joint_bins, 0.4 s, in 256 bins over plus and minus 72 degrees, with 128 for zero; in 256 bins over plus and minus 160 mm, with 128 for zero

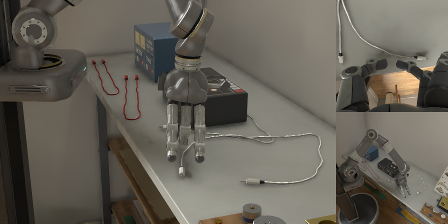R joints -12 42 -57 108 20 66 2, 478 -279 44, -8 -2 -100, 13 -99 1, 20, tips 0 -23 158, 30 124 158, 0 20 160, -30 121 160. Torso joints 715. Base. Camera 548 -1497 571, -8 93 -35, 100 8 -1

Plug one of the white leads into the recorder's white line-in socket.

96 116 117 147 125 122 147 34 128 128 128 128 128 128 128 128 128 128 128 128 128 128 128 128
